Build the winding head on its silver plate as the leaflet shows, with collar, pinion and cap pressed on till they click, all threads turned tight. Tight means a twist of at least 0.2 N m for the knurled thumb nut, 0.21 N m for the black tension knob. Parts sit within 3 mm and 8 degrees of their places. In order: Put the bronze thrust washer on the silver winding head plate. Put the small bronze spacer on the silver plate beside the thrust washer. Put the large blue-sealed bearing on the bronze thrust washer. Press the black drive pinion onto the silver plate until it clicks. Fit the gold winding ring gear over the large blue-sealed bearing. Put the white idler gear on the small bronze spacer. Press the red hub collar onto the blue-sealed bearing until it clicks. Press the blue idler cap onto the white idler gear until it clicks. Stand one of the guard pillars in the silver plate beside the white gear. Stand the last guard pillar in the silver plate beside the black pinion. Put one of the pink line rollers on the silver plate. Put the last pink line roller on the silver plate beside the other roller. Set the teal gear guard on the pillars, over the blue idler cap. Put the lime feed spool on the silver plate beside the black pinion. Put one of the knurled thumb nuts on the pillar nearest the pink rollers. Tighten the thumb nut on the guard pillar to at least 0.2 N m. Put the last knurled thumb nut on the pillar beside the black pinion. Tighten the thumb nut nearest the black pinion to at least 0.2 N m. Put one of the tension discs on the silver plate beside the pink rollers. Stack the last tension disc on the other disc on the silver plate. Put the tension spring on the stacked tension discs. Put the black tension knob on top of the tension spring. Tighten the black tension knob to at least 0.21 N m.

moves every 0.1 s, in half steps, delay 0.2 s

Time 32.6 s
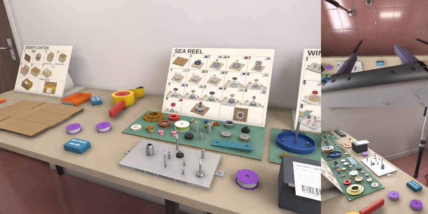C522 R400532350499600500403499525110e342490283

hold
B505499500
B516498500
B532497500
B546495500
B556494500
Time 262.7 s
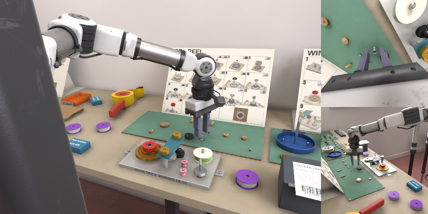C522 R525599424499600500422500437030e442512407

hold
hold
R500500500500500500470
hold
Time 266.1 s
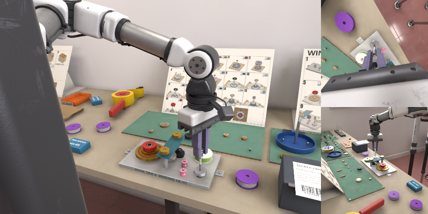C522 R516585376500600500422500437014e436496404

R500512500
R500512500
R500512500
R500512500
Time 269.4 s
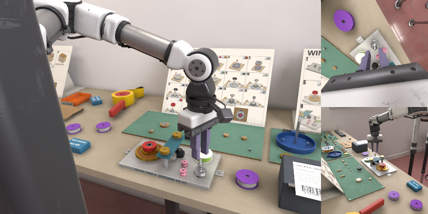C522 R516584380500600500422500437024e434496404

R497502609500500500519
R496510611
R497514609
R497520607
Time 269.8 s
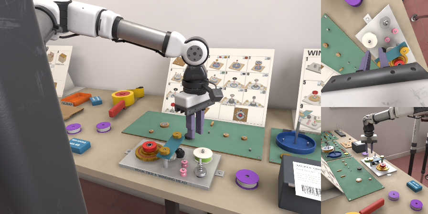C522 R516583402500600500422500437024e430498404

R498528604
R499540586
R498550563
R500546533
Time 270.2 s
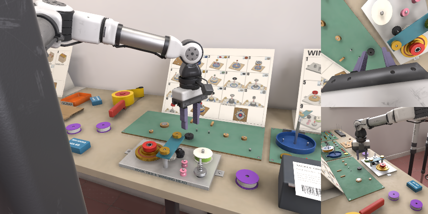C522 R515588422500600499422499437043e431504405

R500534512
R502518502
hold
hold
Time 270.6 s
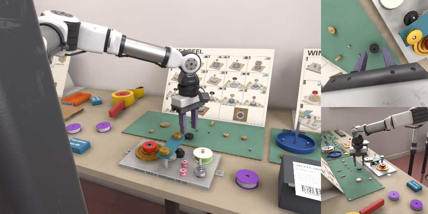C522 R515596427500600500422500437043e432508406

hold
R500506498
R500512500
R500522500
R500528500
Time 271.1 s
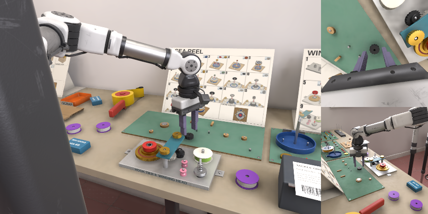C522 R515597426500600500422500437043e432509406

R500526500
R500516500
R500508500
hold
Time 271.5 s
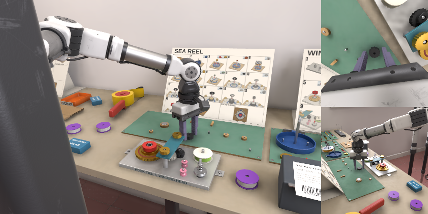C522 R515602426500600500422500437043e433512406

hold
R500500500500500500460
R500500500500500500460
R500500500500500500460
hold
R500500500500500500470
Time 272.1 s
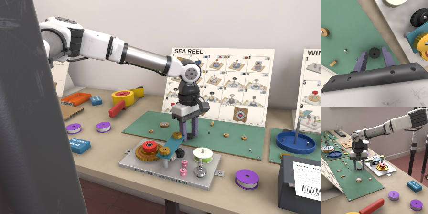C522 R515602426500600500422500437037e433512406

hold
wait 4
R500486500
R498470498500498500500
R500448482500482500500
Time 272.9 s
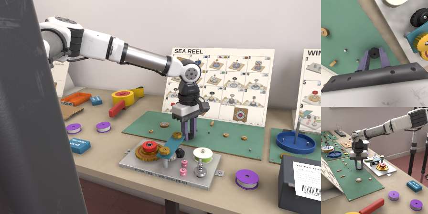C522 R515601426500600500422500437027e433512406

R502434460500462500500
R504436429500448500500
R503448405500440500500
R501464390498434500500
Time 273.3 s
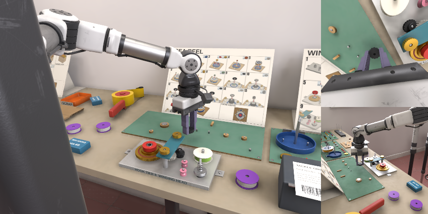C522 R515590419500600501438501421027e431503405

R505474385498430500500
R505480383498430500500
R503484382498432502500
R503492391498434502500
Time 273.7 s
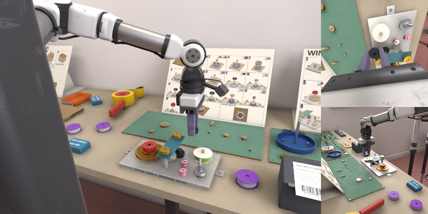C522 R516584399500600501476501403027e431494403

R502504407500438500500
R501516441500450500500
R501524474498462500500
R501518494498478500500
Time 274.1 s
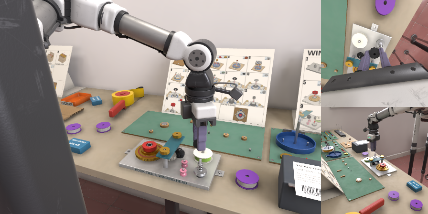C522 R516583378500600501520501402027e437490403

hold
hold
hold
R500502502
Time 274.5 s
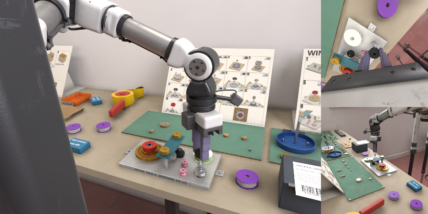C522 R516586376500600500533500405027e438492403

R500504502
R500506500
R500510500
R500512500
R500512500
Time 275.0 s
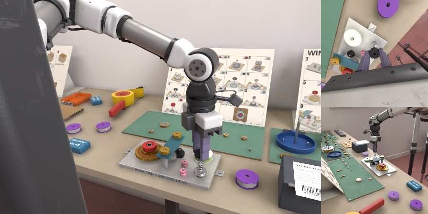C522 R516587376500600500533500405027e438492403

R500512500
R500514500
R500510500
R500506500
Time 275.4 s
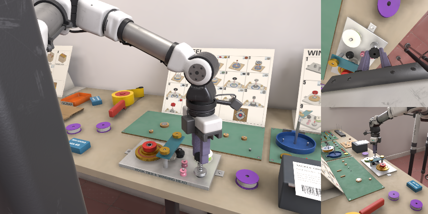C522 R516589376500600500533500405027e439494404

hold
hold
R500502500500546500500
R500504500500590500500
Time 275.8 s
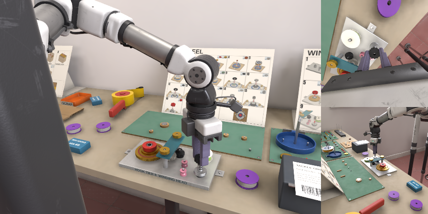C522 R516590376500600501532500405027e439494404

R500504500500614500500
R500504500500618500500
R500504500500618500500
R500504500500618500500
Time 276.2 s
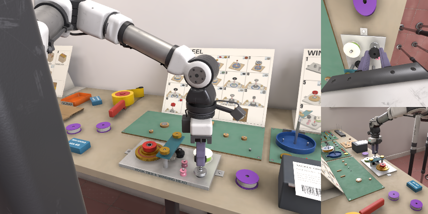C522 R516590376500600500454500411027e439495404

R500504500500618500500
R500504500500618500500
R500504500500618500500
R500504500500618500500
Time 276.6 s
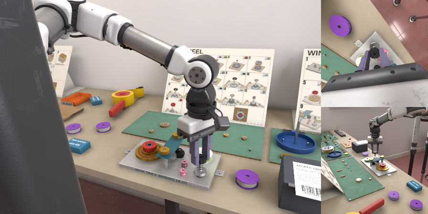C522 R516590376500600500407500463027e438496404

R500504500500618500500
R500504500500618500500
R500504500500618500500
R500504500500618500500
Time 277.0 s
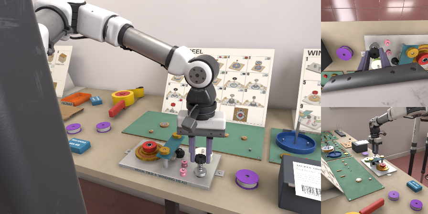C522 R516590376499600500410500543027e438497404

R500504500500618500500
R500504500500618500500
R500504500500618500500
R500504500500610500510
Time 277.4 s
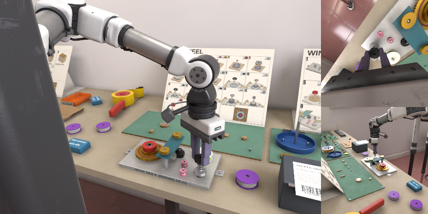C522 R516590376499600500470500595027e438498405

R500504500500572500509
R500504500500530500500
hold
R500500500500502500500
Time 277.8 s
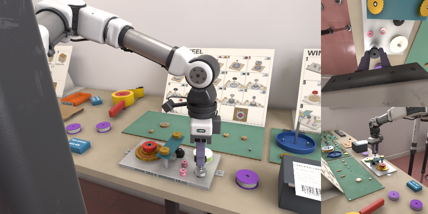C522 R516591376499600500521500598037e438499405

hold
hold
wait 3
R500500500500452500500
R500500500500404500500
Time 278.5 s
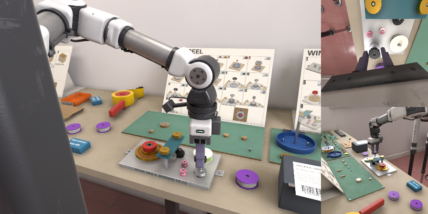C522 R516591376499600500522500598036e438499405

R500500500500380500500
R500500500500380500500
R500500500500380500500
R500500500500380500500
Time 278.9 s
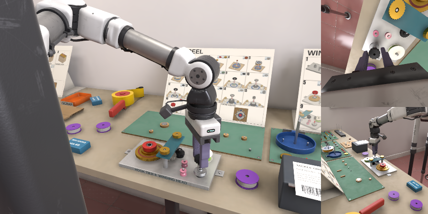C522 R516591376499600500460500592036e438498405

R500500500500378500500
R500500500500378500500
R500500500500380500500
R500500498500380500500
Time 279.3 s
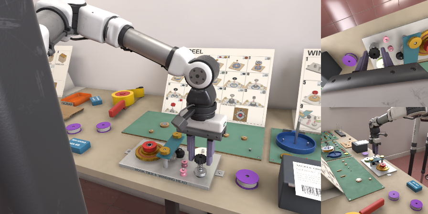C522 R516591376499600500402499520036e438497404

R500500498500380500500
R500500500500378500500
R500500502500378500500
R500500500500378498500
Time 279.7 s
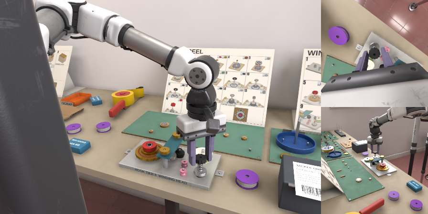C522 R516591376500600500414500448036e438496404

R500500500500380500500
R500500500500380500500
R500500502500380500500
R500500500500378500500
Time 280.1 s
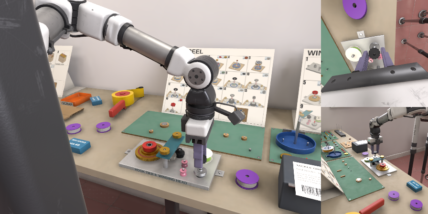C522 R516591376500600500483500401036e439495404

R500498500500378500500
R500500500500378500500
R500500500500380500500
R500500500500380500500
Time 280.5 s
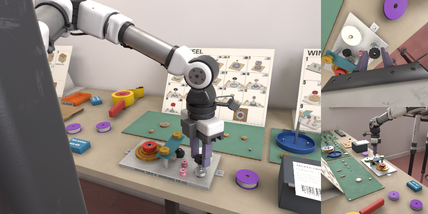C522 R516590376500600501563501423036e439494404

R500498500500380500500
R500500500500378500500
R500500500500378500500
R500500500500386500464
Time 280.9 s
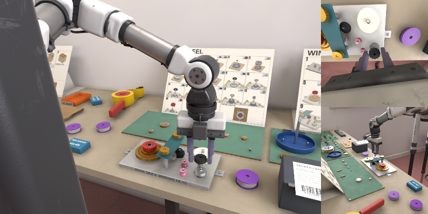C522 R516590376500600501600500496036e440493403

R500500500500426500500
hold
hold
hold
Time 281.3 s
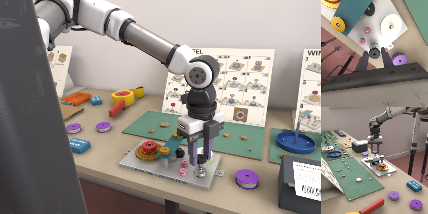C522 R516590376499600501582500558029e440492403

hold
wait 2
R500500500500548500500
R500500500500594500500
R500500500500618500500
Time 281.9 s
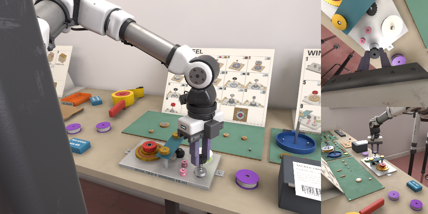C522 R516590376499600501592500539028e440492403

R500500500500620500500
R500500500500622500500
R500500500500622500500
R500500500500620500500
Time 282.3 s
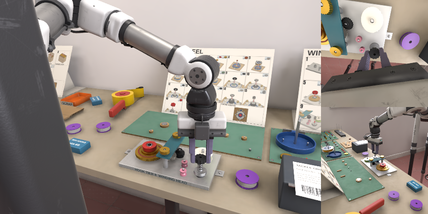C522 R516590376500600501594501467028e440494404

R500500500500620500500
R498500500500622500500
R498500500500622500500
R498500500500622500500
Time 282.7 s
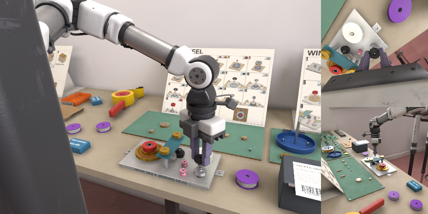C522 R516590376500600500537500407028e439495404

R498500500500620500500
R498500500500620500500
R498500500500622500500
R498500500500622500500
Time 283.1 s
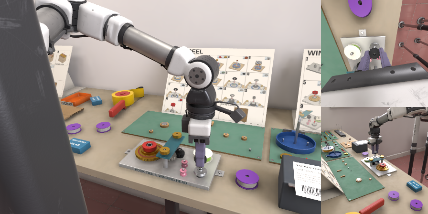C522 R516591376500600500455500411028e438496404

R498500500500622500500
R500500500500620500500
R500500500500620500500
R500500500500622500500
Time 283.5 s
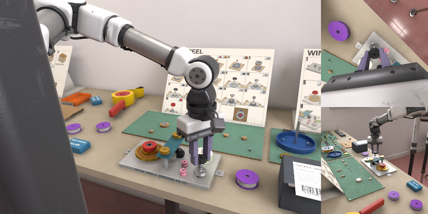C522 R516591376500600500403500476028e438497404

R500500502500622500500
R500500502500622500500
R500500502500620500500
R500500500500620500500
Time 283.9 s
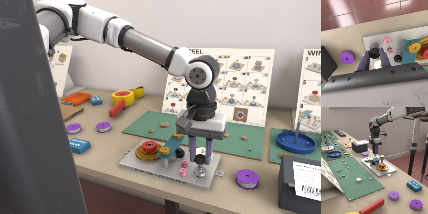C522 R516591376499600500425499566028e438498405

R500500500500622500500
R500500500498622500500
R500500500498614500510
R500500500500574500508
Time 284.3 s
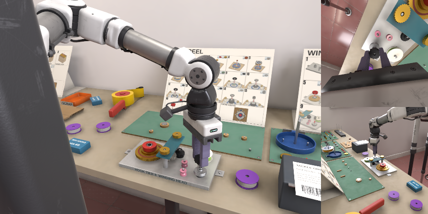C522 R516591376499600500490500599028e438499405

hold
hold
R500500500498500500500
hold
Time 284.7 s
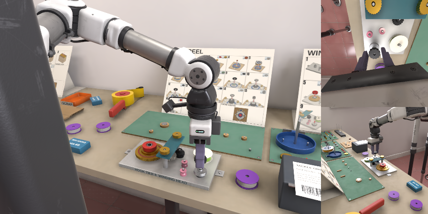C522 R516591376499600501522500598038e438499405

hold
hold
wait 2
R500500500500452500500
R500500500500404500500
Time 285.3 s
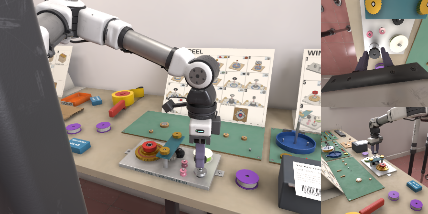C522 R516591376499600500522500598036e437499405

R500500500500380500500
R500500500500380500500
R500500500500380500500
R500500500500380500500
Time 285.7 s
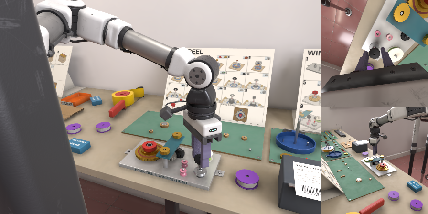C522 R516591376500600500450500587036e437499405

R500500500500378502500
R500500500500378502500
R500500500500380500500
R500500500500380498500
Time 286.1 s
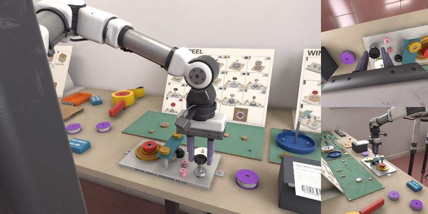C522 R516591376499600500402499520036e438498405

R500500500500378500500
R500500500500378500500
R500500500500380500500
R500500500500380500500
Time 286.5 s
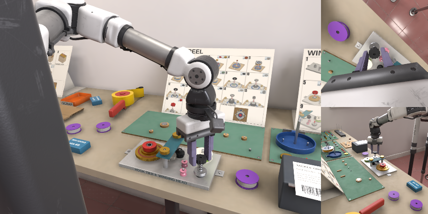C522 R516591376500600500428500431036e438497404

R500500500500378500500
R500500500500378500500
R500500498500380500500
R500500500500380500500
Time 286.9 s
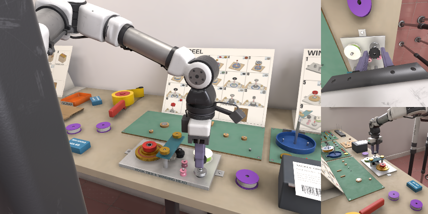C522 R516591376500600500494500400036e438496404

R500500500500380500500
R500500500500378500500
R500500500500378500500
R500500500500378500500
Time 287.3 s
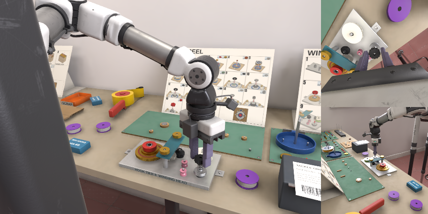C522 R516591376500600500571500430036e439495404

R500500500500380500500
R500500500500380500500
R500500500500378500500
R500500500500386500464
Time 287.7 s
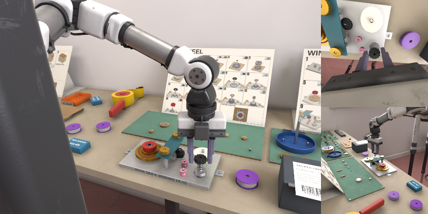C522 R516591376500600500600500507036e439494404

R500500500500426500500
hold
hold
R500500500500500500500
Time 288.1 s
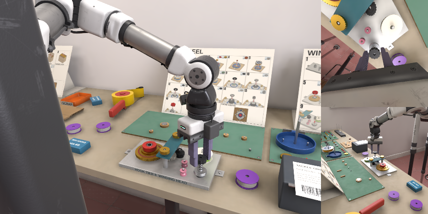C522 R516591376500600500582500558036e440493404

hold
hold
hold
R500500500500548500500
R500500500500596500500
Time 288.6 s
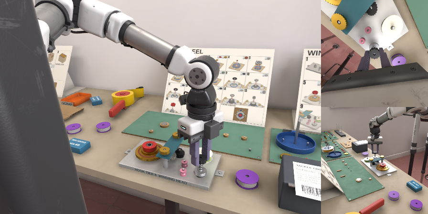C522 R516591376500600500582500558027e440493404

R500500500500620500500
R500500500500620500500
R500500500500620500500
R500500500500620500500
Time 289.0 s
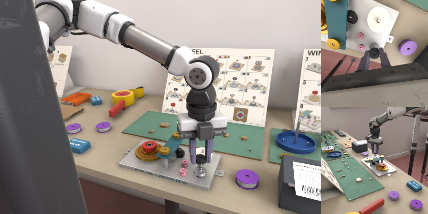C522 R516591376500600500599500488027e439495404

R500500500500622500500
R500500500500622500500
R500500500500622500500
R500500500500620500500
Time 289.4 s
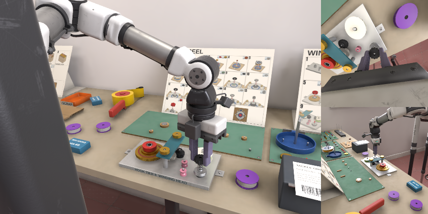C522 R516591376500600500547500412027e439496404

R500500500500620498500
R500500500500622498500
R500500500500622500500
R500500500500622500500
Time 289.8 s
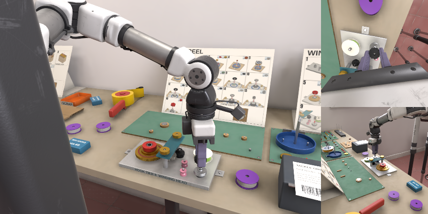C522 R516591376500600500474500403027e438497404

R500500500500622500500
R500500500500620500500
R500500500500620500500
R500500500500622500500
